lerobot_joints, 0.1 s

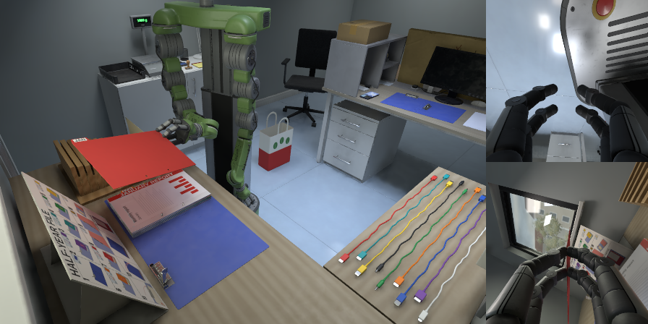R joints -58 2 36 65 55 74 47, 548 151 1073, 95 -11 30, 25 -33 -91, 0, tips 19 -5 146, 18 6 146, -18 5 146, -18 -5 145. L joints 2 -23 7 45 156 58 -115, 42 226 404, -33 11 -94, -26 -97 -2, 29, tips 18 23 146, 18 -22 147, -18 -22 147, -18 22 147. Torso joints 663. Base. Camera 1228 860 1576, -73 -41 -55, -49 87 1
{"right_j1.pos": -58.5, "right_j2.pos": 1.6, "right_j3.pos": 35.6, "right_j4.pos": 64.8, "right_j5.pos": 55.2, "right_j6.pos": 74.4, "right_j7.pos": 47.4, "right_grip.pos": 0, "right_thumb_x.pos": 18.9, "right_thumb_y.pos": -4.8, "right_thumb_z.pos": 146.0, "right_index_x.pos": 18.4, "right_index_y.pos": 5.5, "right_index_z.pos": 145.7, "right_middle_x.pos": -18.4, "right_middle_y.pos": 5.2, "right_middle_z.pos": 145.8, "right_ring_x.pos": -18.4, "right_ring_y.pos": -5.3, "right_ring_z.pos": 145.1, "left_j1.pos": 1.7, "left_j2.pos": -22.6, "left_j3.pos": 7.1, "left_j4.pos": 45.4, "left_j5.pos": 155.7, "left_j6.pos": 58.0, "left_j7.pos": -115.0, "left_grip.pos": 23, "left_thumb_x.pos": 18.4, "left_thumb_y.pos": 22.8, "left_thumb_z.pos": 146.4, "left_index_x.pos": 18.4, "left_index_y.pos": -22.4, "left_index_z.pos": 146.7, "left_middle_x.pos": -18.4, "left_middle_y.pos": -22.4, "left_middle_z.pos": 146.7, "left_ring_x.pos": -18.4, "left_ring_y.pos": 22.4, "left_ring_z.pos": 146.7, "t1.pos": 663.3, "forward.pos": 0.0, "left.pos": 0.0, "turn_left.pos": 0.0}

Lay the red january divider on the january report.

{"right_j1.pos": -63.1, "right_j2.pos": 7.7, "right_j3.pos": 30.3, "right_j4.pos": 57.7, "right_j5.pos": 51.3, "right_j6.pos": 88.9, "right_j7.pos": 48.6, "right_grip.pos": 0, "right_thumb_x.pos": 18.8, "right_thumb_y.pos": 22.1, "right_thumb_z.pos": 128.1, "right_index_x.pos": 18.4, "right_index_y.pos": -30.8, "right_index_z.pos": 118.6, "right_middle_x.pos": -18.4, "right_middle_y.pos": -31.7, "right_middle_z.pos": 119.0, "right_ring_x.pos": -18.4, "right_ring_y.pos": 29.4, "right_ring_z.pos": 119.6, "left_j1.pos": 1.8, "left_j2.pos": -22.6, "left_j3.pos": 7.1, "left_j4.pos": 45.4, "left_j5.pos": 155.7, "left_j6.pos": 58.0, "left_j7.pos": -115.1, "left_grip.pos": 23, "left_thumb_x.pos": 18.4, "left_thumb_y.pos": 22.5, "left_thumb_z.pos": 147.0, "left_index_x.pos": 18.4, "left_index_y.pos": -23.3, "left_index_z.pos": 147.1, "left_middle_x.pos": -18.4, "left_middle_y.pos": -23.3, "left_middle_z.pos": 147.1, "left_ring_x.pos": -18.4, "left_ring_y.pos": 23.3, "left_ring_z.pos": 147.1, "t1.pos": 663.3, "forward.pos": 0.0, "left.pos": 0.0, "turn_left.pos": 0.0}
